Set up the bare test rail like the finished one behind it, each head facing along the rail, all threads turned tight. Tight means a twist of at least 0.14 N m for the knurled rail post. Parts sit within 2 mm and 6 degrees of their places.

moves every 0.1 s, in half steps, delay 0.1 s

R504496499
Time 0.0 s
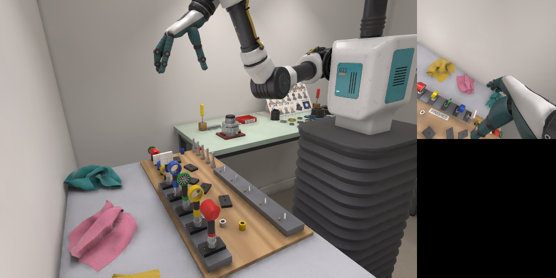C519 R483508415500600500408500460096t515488623i521606624m504606625r487607622l472604602e547524440

R504492499
R504478499e501482502
R504462501e503464503
R506444500e504446505
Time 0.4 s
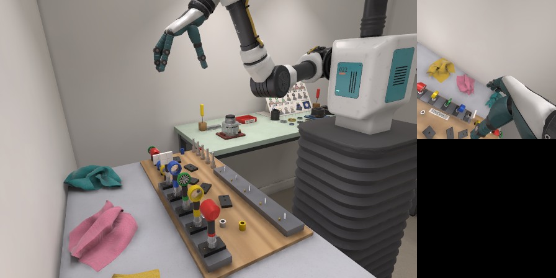C519 R483506415500600500408500460096t515488623i521606624m504606625r487607622l472604602e547523440

R506442498e504444505
R503446497e502448506
R501456497e501456504
R502464499e503464503
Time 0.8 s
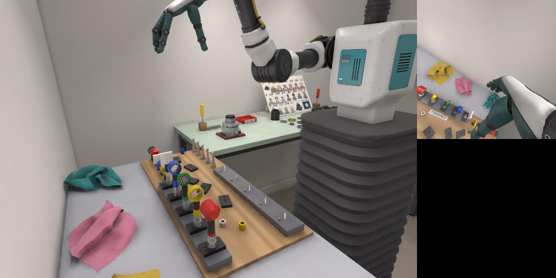C519 R483495415500600500408500460096t515488623i521606624m504606625r487607622l472604602e548511441

R502460499e503462503
R502462499e503462503
R504460499e503460503
R504458499e503458501
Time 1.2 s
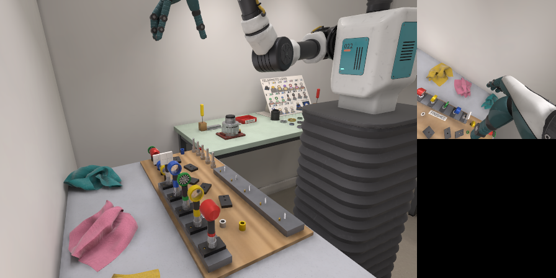C519 R483489415500600500408500460096t515488623i521606624m504606625r487607622l472604602e548503441

R504464499e503464501
R501480497e503478501
hold
hold
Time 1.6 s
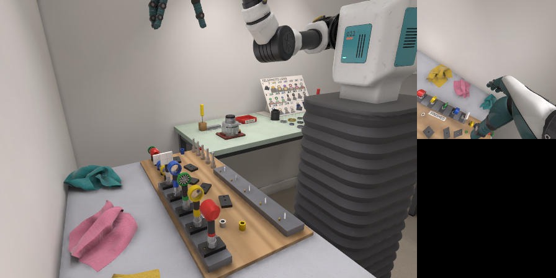C519 R483482415500600500408500460096t515488623i521606624m504606625r487607622l472604602e549496441

hold
hold
hold
R503506509
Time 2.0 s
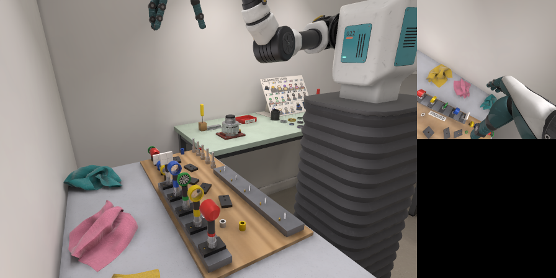C519 R483483415500600500408500460096t515488623i521606624m504606625r487607622l472604602e549496441

R502524523
R496556548
R493582570
R489606595500498500500
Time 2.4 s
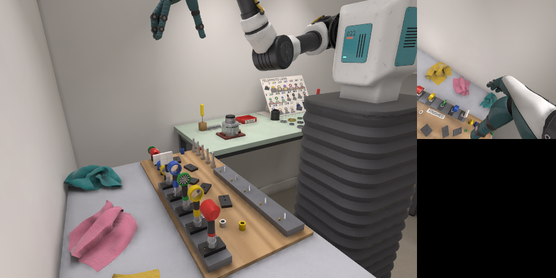C519 R482491421500600500408500460096t515488623i521606624m504606625r487607622l472604602e549502443

R488616610
R487620619
R487614619502498499500
R487606619
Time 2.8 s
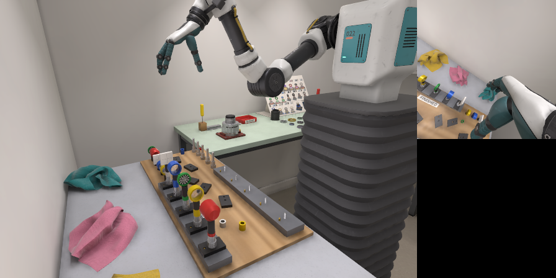C519 R479514443500600499409500460096t515488623i521606624m504606625r487607622l472604602e548525457

R486598617500498500500
R485592620
R485582620500498500500
R486576622
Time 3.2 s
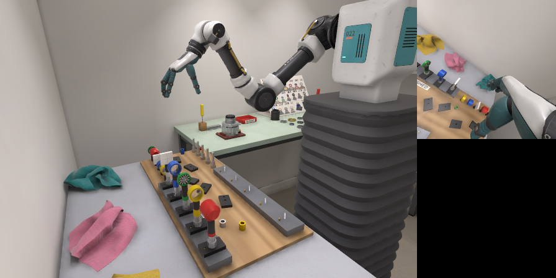C519 R475534467500600500409500458096t515488623i521606624m504606625r487607622l472604602e549542485

R488568621
R488558617501498502500
R486550617
R485544620500498500500
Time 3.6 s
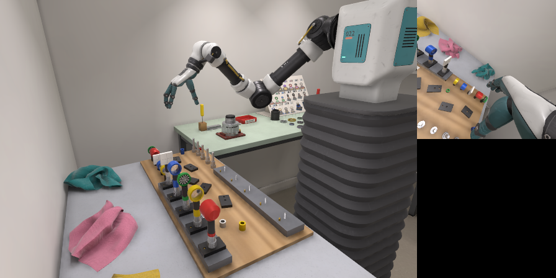C519 R472549492500600500410500457096t515488623i521606624m504606625r487607622l472604602e555545519

R485536620
R486526617
R486520615501498502500
R487510602
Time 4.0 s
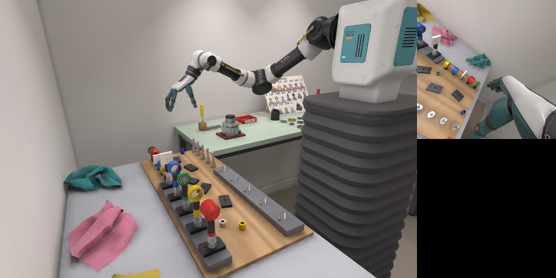C519 R469556513500600500410500456096t515488623i521606624m504606625r487607622l472604602e562535546

R490504586
R493500558
R496498536500500500500
R499496515
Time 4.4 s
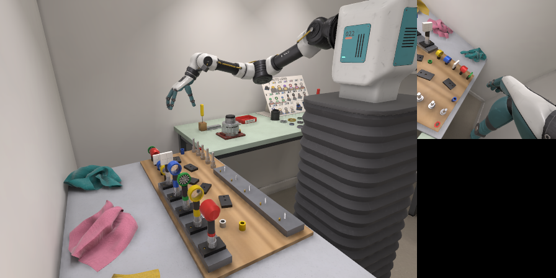C519 R467558532500600500411500455096t515488623i521606624m504606625r487607622l472604602e565524557

R501496504
hold
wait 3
R503494497
hold
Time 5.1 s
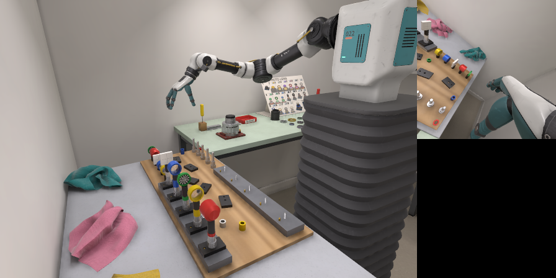C519 R466558533500600500411500455096t515488623i521606624m504606625r487607622l472604602e566523558

R503494497
R503496497
hold
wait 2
B498500506
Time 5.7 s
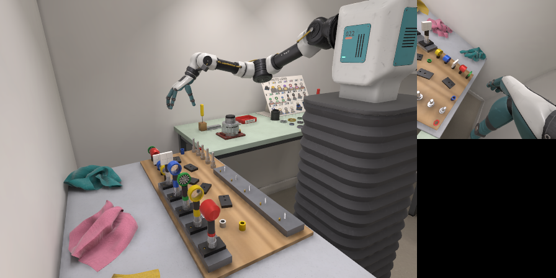C519 R467557533500600500411500455096t515488623i521606624m504606625r487607622l472604602e566523558

B493501518
B487502534
B481504548
B477504558
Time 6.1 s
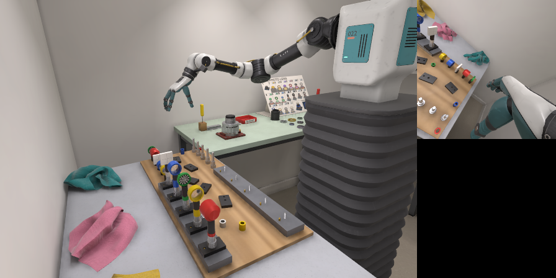C519 R465558526500600500413500451096t515488623i521606624m504606625r487607622l472604602e563523555

B473504567
B470504574
B469504578
B469504579
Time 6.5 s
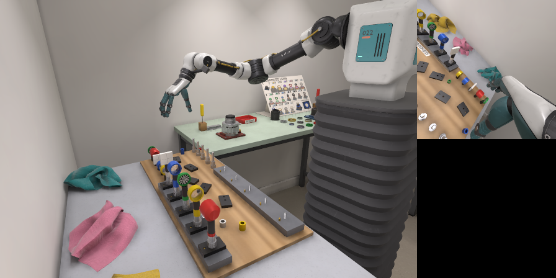C519 R467557493500600500425500434096t515488623i521606624m504606625r487607622l472604602e557522545

B471504575
B472504571
B476503561
B480503551
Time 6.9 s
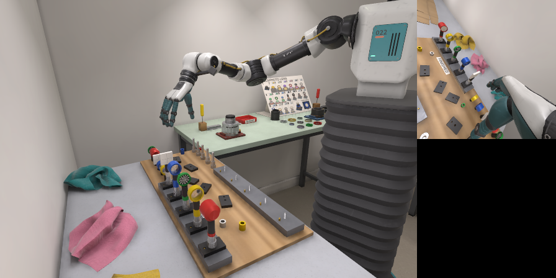C519 R473557465500600500439500421096t515488623i521606624m504606625r487607622l472604602e551523530

B486502538
B491501522
hold
hold
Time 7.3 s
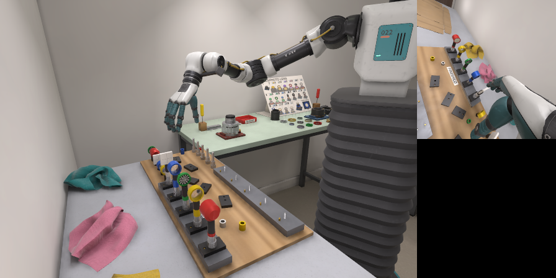C519 R480557449500600500448500414096t515488623i521606624m504606625r487607622l472604602e549523523

hold
hold
hold
hold
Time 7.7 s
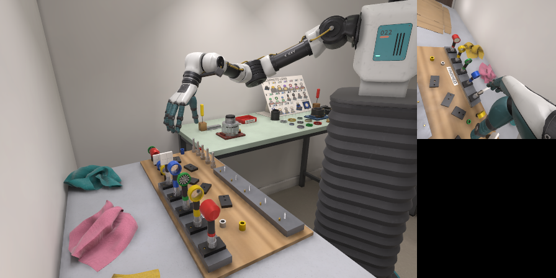C519 R479558449500600500448500414096t515488623i521606624m504606625r487607622l472604602e550523523

hold
hold
Ri501500500r500487501l500497502
Ri502500500m501500500r500460494l502476507
Rm502500500r502439468l506444494
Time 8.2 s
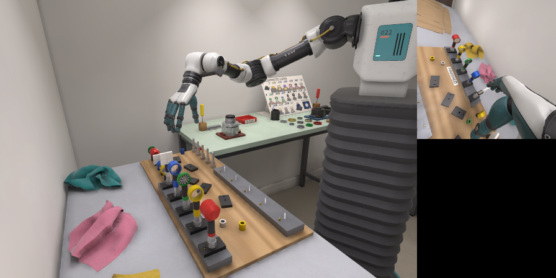C519 R479557449500600500448500414096t515488623i521606624m504606625r488604622l472604602e550523523

Ri502500500m502500500r503448451l507438465
Rr502474452l505460454
Rr501495473l502489463
Rr500500490l500501487
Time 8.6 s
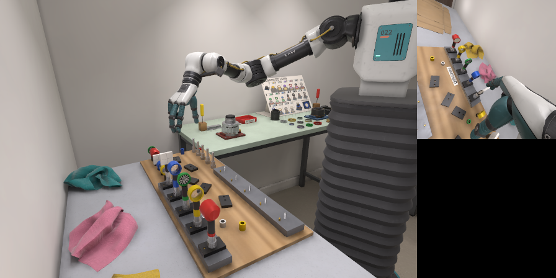C519 R479557449500600500448500414096t515488623i523605624m506606625r490541584l478541586e550523523

Rt500502501i500497501m500498500r500500497l500502494
R502502495t500512501i500485501m500488500
R503512490500498500500
R504530488500496500500t500514501i500489500m500488500
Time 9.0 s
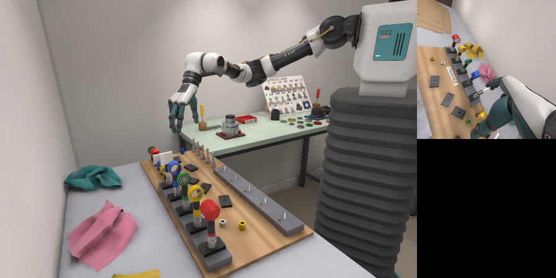C519 R479558449500600500448500414095t515491624i524601626m506603625r490540566l478539560e550523523

R504550492t500512500i500490500m500488500
R502574495t500513500i500489500m500488500
R502588499t500512500i500489500m500488500
R504598499t500502500i500501500m500499500
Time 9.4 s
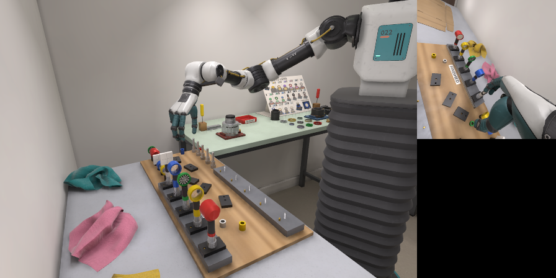C519 R479565447500600500450500413066t515506625i524586626m506589625r490540566l478539559e552529519

R504600499t500512499i499496499m500494499r500500498l501500499
R504596499t500502500i500497500m500496500r501500500l501500500
R502588499t500503500i500496500
R502568499t500509498i500494499m500494499r500501500l500500499
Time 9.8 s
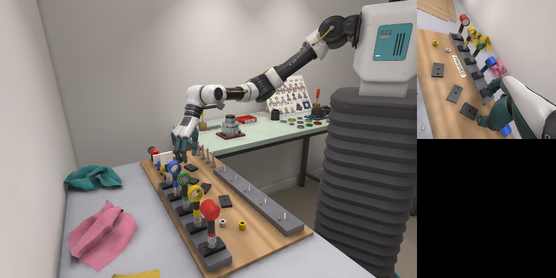C519 R479588447500600500450500413045t515518624i523578625m506579625r490540565l479539559e557539513

R502548499t500499500i501500500m500499500r499500501l500500501
R503528501i500501500
R503512501r500500501
R504502501
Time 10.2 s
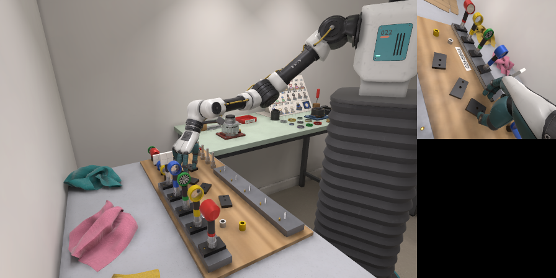C519 R479600447500600500450500413042t515519624i524576625m506576625r490540566l479539560e559543508

R504498499
hold
R502496499
hold
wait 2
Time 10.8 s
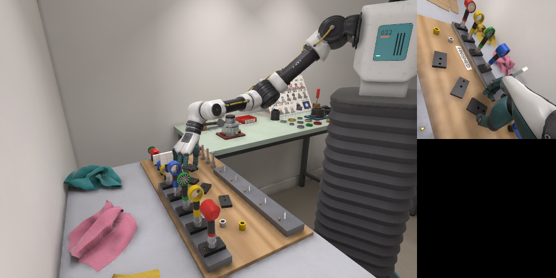C519 R479600447500600500450500414045t515516624i524577625m506577625r490540566l479539560e559543507

hold
hold
R503494501
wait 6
R502500499
R502504499
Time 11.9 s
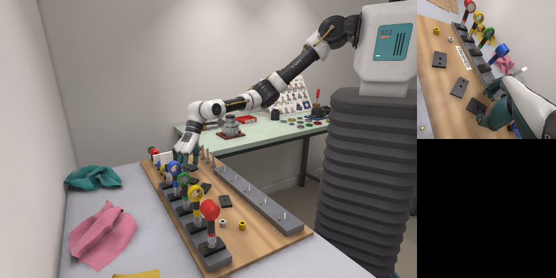C519 R479600447500600500450500413045t515516624i524577625m506577625r490540566l479539560e559543508

R502508499
R503508501
R503508501
R503508501
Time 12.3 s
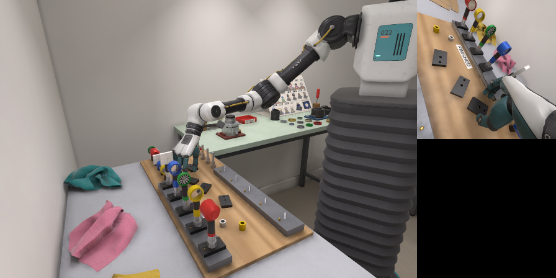C519 R479602447500600500450500413045t515516624i524577625m506577625r490540566l479539560e560543507

R503508501
R503508501
R502508499
R504510499
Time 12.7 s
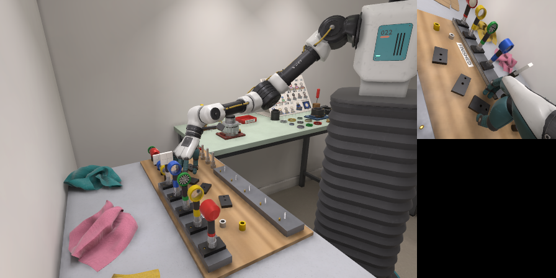C519 R479605447500600500450500413045t515516624i524577625m506577625r490540566l479539560e560544506

R504510499
R503508501
R503506501
R503504501
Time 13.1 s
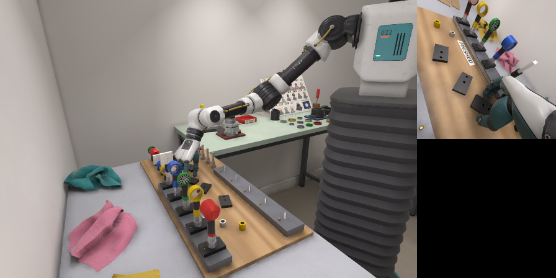C519 R479607447500600500450500413045t515516624i524577625m506577625r490540566l479539560e560545504

R502504499
R502502499
R504502499
R502496499
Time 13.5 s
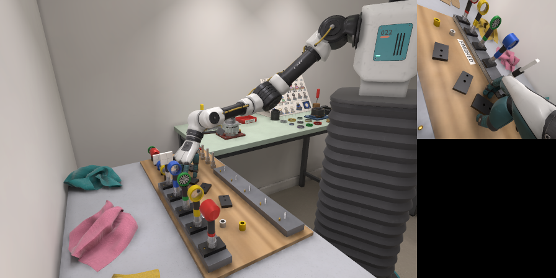C519 R479609447500600500450500414046t515516624i524577625m506577625r490540566l479539560e560545503

hold
hold
R504496501
hold
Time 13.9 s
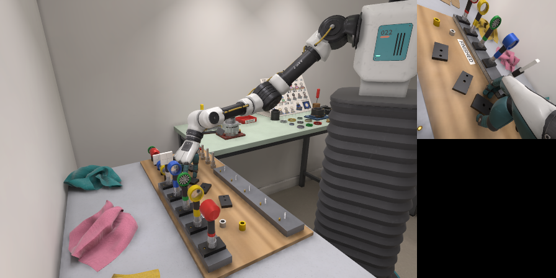C519 R479609447500600500450500413046t515516624i524577625m506577625r490540566l479539560e560545503

hold
Rt500502500i500499500m500499500
R504496499500502500500t500506500i500495500m500495500
R504498501
Rt500505500i500495500m500495500
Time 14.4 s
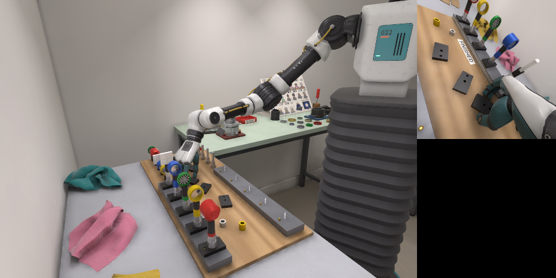C519 R479609447500600500449500414040t515519624i524575625m506574625r490540566l479539560e560545503

Rt500505500i500495500m500495500
R502498499i500495500m500495500
Rt500505500i500495500m500495500
Rt500501500i500495500m501500500
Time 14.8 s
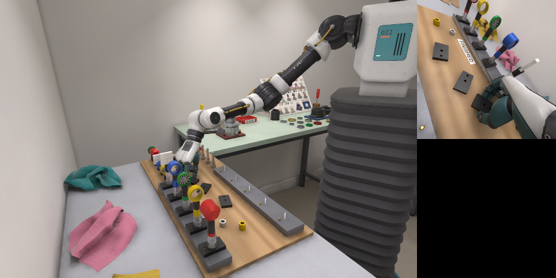C519 R479609447500600500449500414032t515522625i524569625m506569625r490540566l479539560e561545503

Rt500506498i500498499m500498499r500500499l500500499
Rt501512497i499497499m500496498r500500497l500500497
Rt501517496i499495498m500493498
Rr500500497l501500497
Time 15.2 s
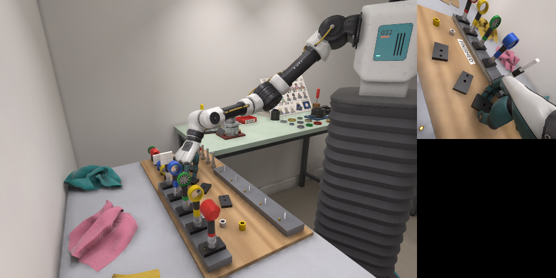C519 R479609447500600500449500414030t515523624i524568625m506568625r490540565l479539558e560545503

Ri499494499r500500497l501501498
Rt501514497r500500497l501501498
R506492498r500500497l500500498
R509484495500498500500i500493498r500500497l500500498
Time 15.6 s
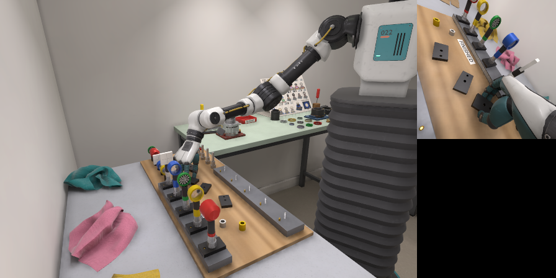C519 R479609447500600500449500414029t515524624i523568625m507568625r490540561l479540555e560545503

R521464486500492500500
R536440475500484500500m499493497r500501497l500501498
R556422459500474500500
R576418444500464500500
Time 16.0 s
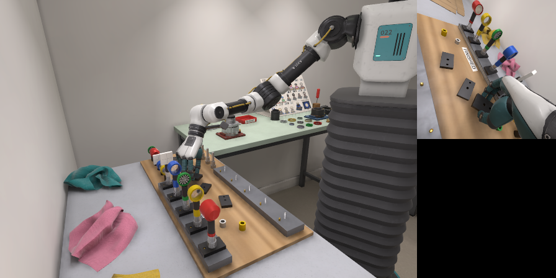C519 R484601444500600500456500410029t515524624i524568625m506568625r490541558l479541553e561545507

R594428431500456500500r499501499l500501498
R604446423500450500500
R609466419499448498500
R612480414499448498500r500501499
